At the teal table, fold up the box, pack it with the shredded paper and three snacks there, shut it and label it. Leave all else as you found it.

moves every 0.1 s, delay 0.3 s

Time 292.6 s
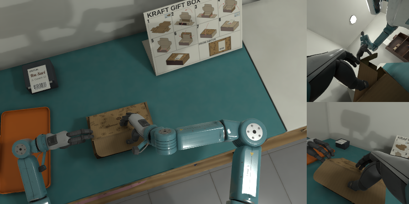C567 R476795348451587491470493595052t515513624i521580625m504581625e579767340 L439801345581552527448585494060t515491624i521416625m504415625e408816270

R500501500 Lt500501500
R501506498m500499500 L488493499496497500500t500506500i500493500m500494500
R502512494 L472484498491493498500t500512500i500488500m500488500
R502515492 L471487501484491497500t500513500i500487500m500487500
R502515493 L483499505479490497500
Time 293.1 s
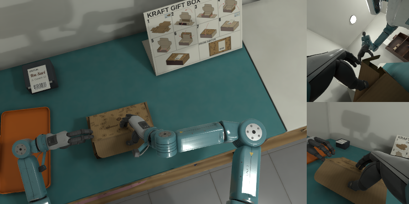C567 R476795348451587492470492595052t515513624i521580625m504581625e580768340 L438801345581552527448585493061t515491624i522415625m504415625e407815270

R502515494m500498500 L492508508476489498500
R502514495 L495511509475489497500
R502510496 L496510510475489497500
Rm500497500 L497509511475489498500
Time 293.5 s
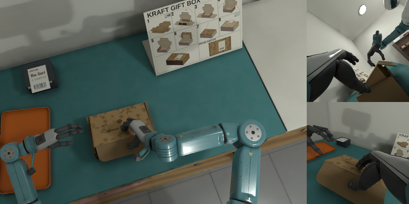C567 R477801345451587491470492595053t515513624i521580625m504582625e580772340 L428798346579556524454581465088t515505624i522402625m504402625e402813266

R499488502501500500500 L497508512475489498500
R496468505503500500500e495479501 L497508513476489498500
R490457507503500501500e490473501 L497507513476489498500
R484457507e483475501 L497507514475489497500
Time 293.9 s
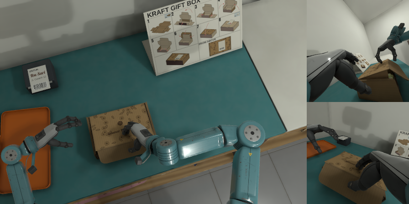C567 R478804344451587491470492595053t515513624i521580625m504581625e580772340 L427802350578560515465563430089t515505624i522401625m504401625e399812264

R475466507496500499500e472479502 L497506515475489497500
R466475507491500497500m500501500e462483502 L497507517475489498500
R461482505490500497500e457486500 L500511518476490498500
R461486503493500499500e458488497 L504517519477490498500
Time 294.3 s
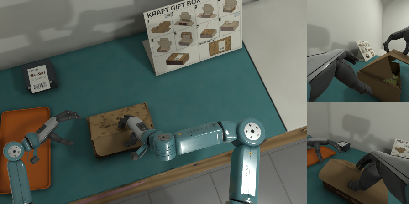C567 R472787347450586494470490595052t515513624i521580625m504579625e573762341 L425805355580560505481533408089t515505624i522401625m504401625e397807266

R472496499500501501500 L512525514483493499500
R485508494508501503500 L519533506492497500500
R493515491513500504500 L519529498498499500500
R495516489515500504500 L513515493e497512488
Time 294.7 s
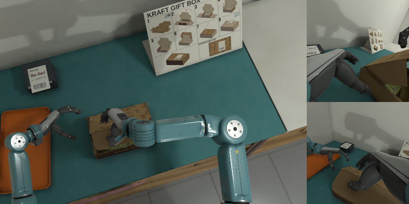C567 R457780348453587483469502595052t515513624i521580625m504580625e557757340 L426811363582558496495500400089t515505624i522401625m504401625e399802273

R497511491511500503500 L506504492e494505490
R498505496 L502501496
hold
hold
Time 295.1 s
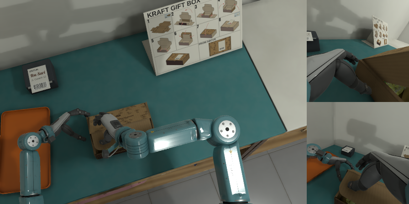C567 R453786345449586499470483594052t515513624i521580625m504580625e556760340 L433821362582557495497496400089t515505624i522401625m504401625e399807269

hold
hold
R504500501 L504500505500501500500
R507500501500501500500 L508500508500502500500
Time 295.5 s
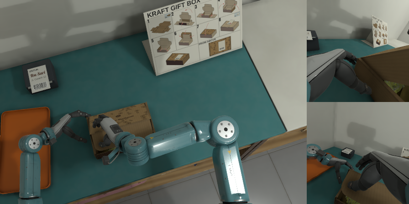C567 R453786344448586500470482594052t515513624i521580625m504580625e555760340 L433821361582557495497496400089t515505624i522401625m504401625e399807269

R508500501500502500500 L510500504
R507500501500502500500 L508500498500501500500
R504500500 L504500496
hold
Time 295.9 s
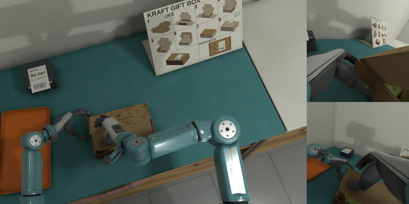C567 R456786345448586501472482594052t515513624i521580625m504580625e557760340 L436821363582557493495496400089t515505624i522401625m504401625e401807272

hold
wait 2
R500507503510500504500
R499514505518500507500
R499520506514500505500e503514502
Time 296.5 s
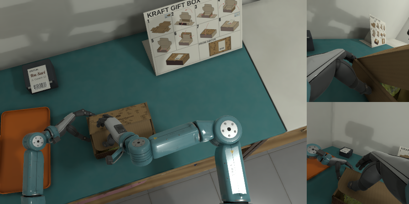C567 R456786345448586502473482594052t515513624i521580625m504580625e558760341 L437821362582557493495496400089t515505624i522401625m504401625e401808271

R498522509504500501500t499501500
R497523510497500499500 Li499501500
R498523509494500498500t498502500
R500520503498500499500
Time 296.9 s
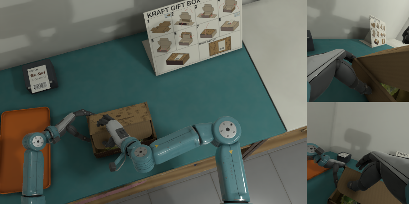C567 R456792347443580516474464590053t516512624i521580625m504580625e559766341 L437821362582557493495496400089t515505624i522401625m504401625e401808271

R502516495503500501500 Li500503501
R503514491504501501500t498504500
R503513490t498504500e499506500 Lm500501500
R502512491t498505500e499504500 Li500504501
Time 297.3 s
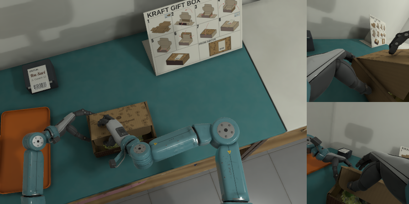C567 R455801349444582512473468591054t516511624i521580625m504580625e559771341 L437820362582557493495496400090t515505624i521399625m504401625e401808271

R502511492t499506500e499505500 L500501500
R501508494m499494499e500504500 Li500504501
Rt500506500 Li500504501
Rm499491499
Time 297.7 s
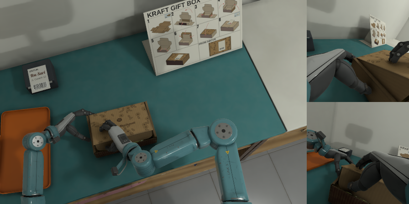C567 R456806345443581516475465590056t514512624i521580625m505585626e559774341 L437821362582557493495496400089t515505624i521401625m504402625e401808271

Rt501506500m499490499
hold
Rm499489498
Rt502506499m500488498
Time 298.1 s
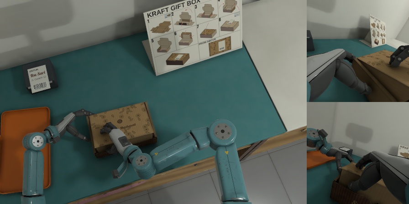C567 R457806345443581516474465590056t513512625i521580625m504585626e559774341 L437821362582557493495496400089t515505624i521402626m504402625e401807271

Rt502507499
Rt502507499m500489498
hold
Rm500489498 Li500502501
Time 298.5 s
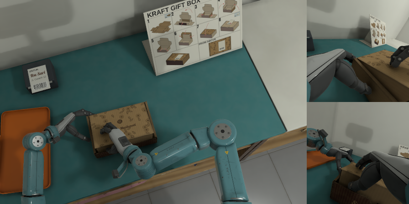C567 R456806345443581516474465590054t514512624i521580625m504582625e559774341 L437821362582557493495496400089t515505624i521402626m504402625e401807271

hold
R501500498 Li500502500
R504497492498500500500
R506496487t501507500
R505501486t501503500m500495500
R504508487499500499500t500497500m500498500 Li500498500
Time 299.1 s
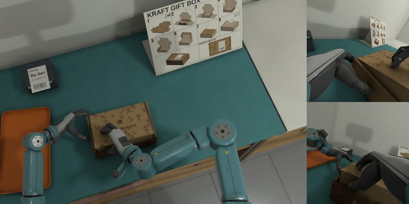C567 R457806344443581515474465590050t515514624i521580625m504577625e559774341 L437821362582557493495496400089t515505624i521402626m504402625e401807271

R503512490t499495500m499500500
R502513492t499495500m499501500e498505500
R501514494m499502500e499506500
R501512496m500502500e499507499
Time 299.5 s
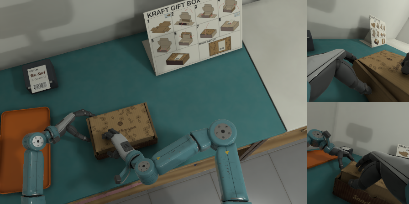C567 R459808338444581514474466590046t516516624i521580625m504574624e558776341 L437821362582557493495496400089t515505624i521402626m504402625e401807271

R501508497m500502501e501504500
hold
hold
Rm501500500
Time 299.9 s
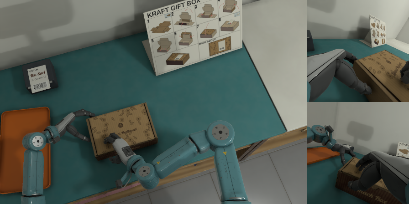C567 R460813336444581514474466590051t515514624i521580625m504579625e558778341 L437821362582557493495496400089t515505624i521402626m504402625e401807271

hold
Rm501501500
R499501500
R499502500
Rm499501500
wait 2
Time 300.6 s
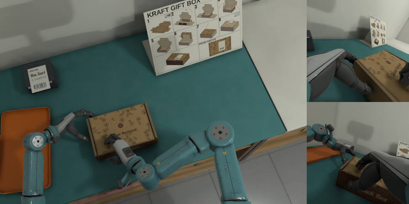C567 R460813336444581514474466591052t515514624i521580625m505580625e558778341 L437821362582557493495496400089t515505624i521402626m504402625e401807271

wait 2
R500501501m499501501 Le508508503
Le515514505
Le518514506
Le519512507
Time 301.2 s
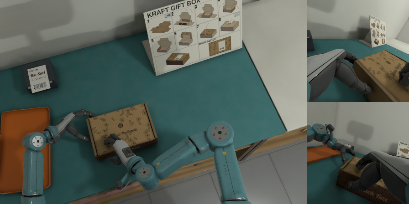C567 R460813336444581514474466590052t515514624i521580625m504580625e558778341 L437821362582557493495496400089t515505624i521402626m504402625e402809271

Le520512508
Le521510509
Rm501500500 Le521508509
hold
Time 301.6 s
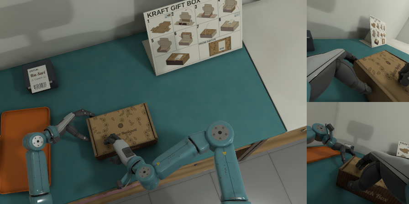C567 R460813336444582514474466591052t515514624i521580625m504581626e558778341 L437821362582557493495496400089t515505624i521402626m504402625e410814274

hold
hold
hold
R509485507498500501500t500502500i500498500m500497499 L480493501t501498500i500501500m500502500
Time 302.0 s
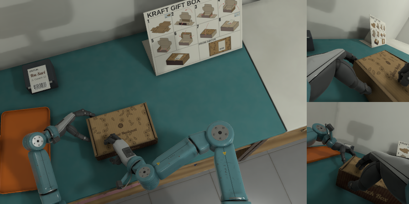C567 R460813336444582514474466591052t515514624i521580625m504581626e558778341 L437821362582557493495496400089t515505624i521402626m504402625e416816277

R519471516496500502500t500508500i500492500m500492499 L462486500501499500500t501492500i500507500m500508500
R531474526494501502500t500512500i500488500m500488499e546483500 L460480493506493503500t500488500i500511500m500512500
R540487532492501502500t500511500i500488500m500488500e557489495 L469480486510487506500t500488500i500510500m500512500e489516476
R544493535491501503500t500510500i500489500m500489500e561494490 L478482481513483507500t500489500i500510500m500512500e496528468
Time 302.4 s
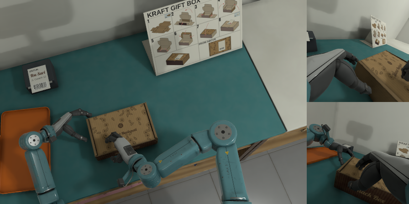C567 R464807339443581512475469592048t515516624i521578625m505578625e564775342 L429818362582557494495497400084t515503624i521404626m504404625e412812278

R544494536490501503500t500509500m500491500e558496486 L486483479515482507500t500489500i500510500m500512500
R544494537490501503500t500507500m500496500e552495482 L489484479515482507500t500490500i500510500m500512500
R544494537491501503500t500503500i500496500m500497500e546494480 L490484479515482507500t500490500i500511500m500512500
R544494536491502503500i500499500m500501500e538493480 L491483479515482508500t500491500i500512500m500505500
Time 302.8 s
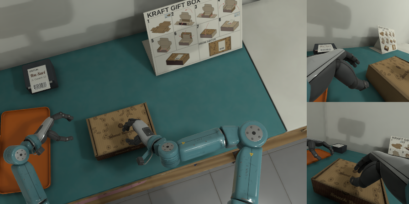C567 R483803356440580500477482596018t515530624i521563625m505563625e589772338 L417809355572564528521518404052t515487625i521419626m504422625e409822265

R544495536491502503500t500502499i500497499m500498500e534494480 L492484479515482508500t500492500i500506500m500505500
R544494537491501503500t500501500i500499500 L491485480515482507500t500497500i500505500
R542495534491501503500t500502500i500498500m500499500 L492486481514483507500t500501500m500501500
R526496520t500506498i500496499m500499499 L495491489509489505500t500496499i500505499m500502499
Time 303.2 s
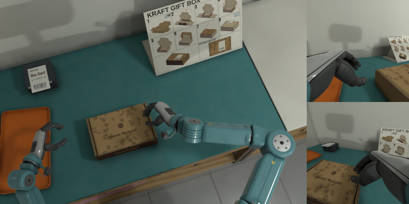C567 R502800371436576491480494598014t516533624i521561625m505562625e606769330 L413802347552562559542542419031t515476625i521430626m504430625e413832251

R509499507t499500500i500500501m499500500 Lt500498500i500501500m500501500
Rt500502500i500499500m500499500
Rt500505499i500497499m500498500 L500501500i500498500
R499500499t500498501i500501500m500500501
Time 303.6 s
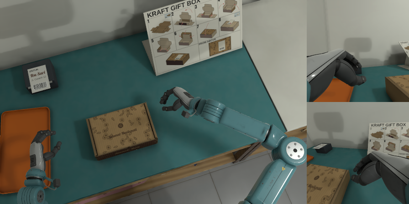C567 R511798379434574487480500598009t515535623i521559625m504560625e612768326 L410799343539557572549553431027t515474624i521434626m504432625e419837245

L500500500
L495497507496496498500
Rm500501500 L485492520490489496500
L478488529485484495500
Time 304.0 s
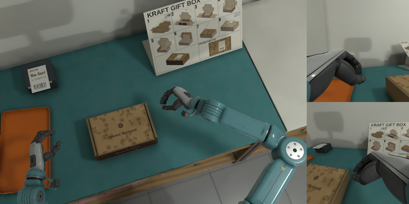C567 R511798379434574487481500598009t515535624i521559625m504560625e612768326 L410799343540558572549553431028t515475625i521432625m504432625e419837245

L475487531484483494500
L475487531484482494500
L475487531484482494500
L475486532483482495500
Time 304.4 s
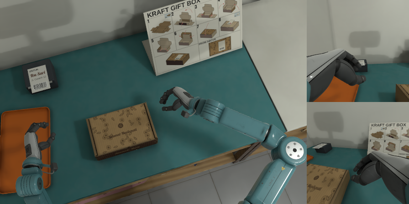C567 R511798379434574487481500598012t515533624i521560625m504561625e612768326 L400795355530569566568533435028t515475625i521432625m504432625e416829262

L474487532483482495500
L480489524487486496500
L490495511494493498500
L498499503
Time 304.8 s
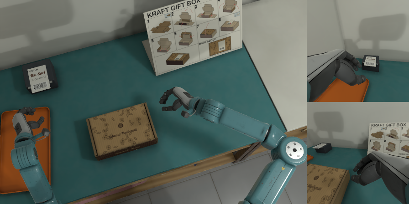C567 R511798379434574487481500598012t515533624i521560625m504561625e612768326 L389789368521582554586512449028t515475625i521432625m504432625e413810280

hold
hold
hold
L500501500
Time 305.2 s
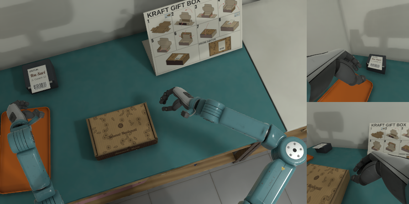C567 R511798379434574487481500598012t515533624i521560625m504561625e612768326 L387789369520583552587509452028t515475625i521432625m504432625e413804284

R500501500499500500500
Re499497499 L500501500e502499498
R500501500e499494499 Le503497496
Re499493498 Le503495494
R500502501e499493498 L500502500e503494493
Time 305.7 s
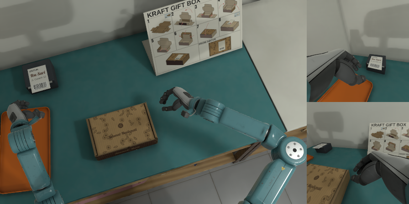C567 R511799379434574486481501598012t515533624i521560625m504561625e612768326 L387789369520583552587510452028t515475625i521432625m504432625e413805284

Re498491497 Le504492492
R500501500e498489497 Le504491491
Re498488497 Le504489491
Re497487497 Le505488490
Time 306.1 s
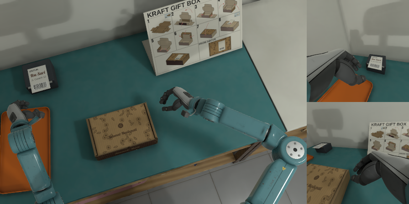C567 R511799379434574486480501598012t515533624i521560625m504561625e611764325 L388789369520583552587509452028t515475625i521432625m504432625e415802281

Re497487496 Le505487490
Re497487496 Le505486490
Re496487496 Le505486490
Re496486497 Le505485490
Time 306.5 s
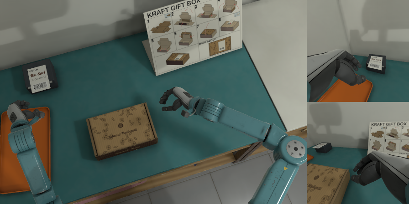C567 R511799379434574486480501598012t515533624i521560625m504561625e610759323 L388789369520583552587509452028t515475625i521432625m504432625e417796277

Re496487497 Le505484491
Re495487497 Le505484491
Re495487497 Le505483491
Re495486497 Le505482492
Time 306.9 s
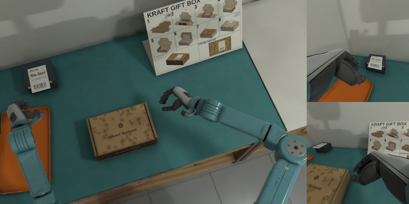C567 R511799379434574486480501598012t515533624i521560625m504561625e608753322 L387789369520583552587509452028t515475625i521432625m504432625e419790273

Re494486497 Le505482492
Re494487497 L500500500e505482493
R500500500e494487497 Le504482493
Re494488497 Le504481494
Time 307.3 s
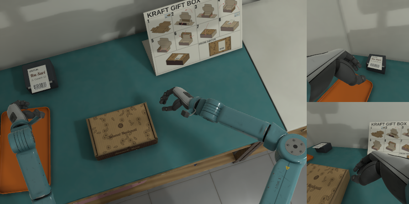C567 R511799379434574486480501598012t515533624i521560625m504561625e605747321 L387789369520583552587509452028t515475625i521432625m504432625e421782269

R500499500e495490497 Le503484495
Re496492498 L500499500e503487496
R501500500e497493499 Le502491497
R500499500e498494499 L500499500
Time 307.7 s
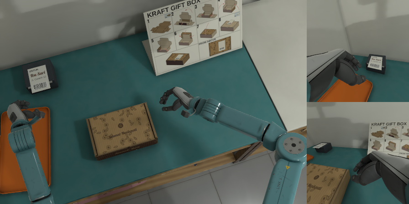C567 R511799379434574486480501598012t515533624i521560625m504561625e603742320 L387789369520583552587509452028t515475625i521432625m504432625e423774267

Re499497499
hold
hold
hold
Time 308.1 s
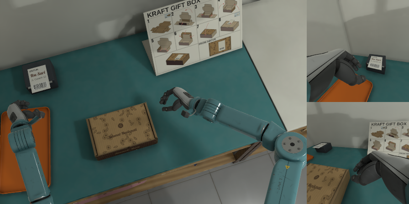C567 R511799379434574486481501598012t515533624i521560625m504561625e602740319 L387789369520583552587509452028t515475625i521432625m504432625e423771266

L499498499
R498499500 L498499497500499500500 B501500498
R496499499 L496500495 B501500496
R495500498500499500500 L495500494500499500500 B501501495
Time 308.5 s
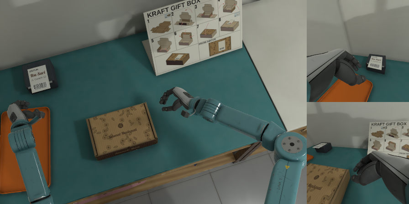C567 R511799379434574486481501598012t515533624i521560625m504561625e602740319 L387789369520583552587510452028t515475625i521432625m504432625e423771266

R493500497500498500500 L494499492500499500500 B502501494
R491499497500498500500 L492499489500498500500 B503501492
R490500498500498500500 L491500488500498500500 B504501490
R489500497500498500500 L490500486500498500500 B504501488
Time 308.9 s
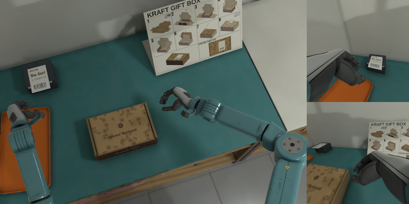C567 R511799378434574486481501598012t515533624i521560625m504561625e601740319 L387789369520583552587509452028t515475625i521432625m504432625e423773266

R487500495500497500500 L488500484500497500500 B504501487
R486500495500497500500 L487500482500497500500 B504501486
R485500495500497500500 L486500481500497500500 B505501484
R484500495500496500500e489498505 L484500479500496500500 B506501483
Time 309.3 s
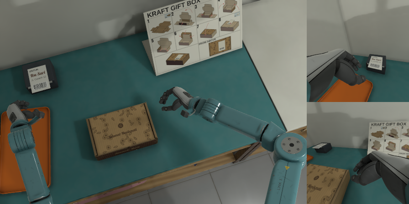C567 R511799379434574487481501598012t515533624i521560625m504561625e601741319 L387789369519583553587510453028t515475625i521432625m504432625e422776267

R482500494500496500500e488497505 L484500477500496500500 B506501482
R481499494500496500500 L483500476500496500500 B506502481
R480500493500496500500 L482500475500496500500 B506502480
R479500493500496500500 L481500474500496500500 B507502479
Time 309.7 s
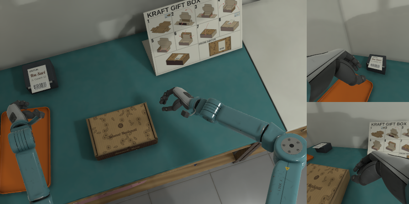C567 R511799379434574486481501598012t515533624i521560625m504561625e601740318 L387789369519583553587510453028t515475625i521432625m504432625e421780267

R479500493500495500500 L480500473500495500500 B507501478
R478500493500495500500 L480500473499495500500 B507501478
R478499492500495500500 L480500472499495500500 B507502478
R477500492500495500500 L479500471500495500500 B508502477
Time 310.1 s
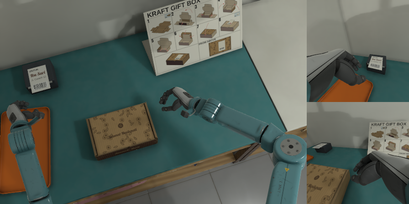C567 R511799379434574486480501598012t515533624i521560625m504561625e601741317 L387789369519583553588510453028t515475625i521432625m504432625e419783268

R476500492500495500500e486499506 L478501470500495500500 B508502476
R477500493500496500500e486499506 L479500471500495500500 B508502476
R477499492500496500500e487500506 L479499471500495500500 B508502476
R477500492500495500500e487501505 L479500470500495500500 B507502477
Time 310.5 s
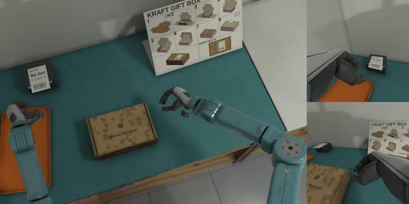C567 R511799379434574486480501598012t515533624i521560625m504561625e600741317 L387789369519583553588510453028t515475625i521432625m504432625e417787270

R477500492500495500500e487501505 L480501471500496500500 B507502477
R477499492500495500500e486501505 L479499471500496500500 B508502477
R478500493500495500500e487501505 L479500472499495500500 B508502477
R478501493500495500500e487501504 L480501473499495500500e492502479 B507502478
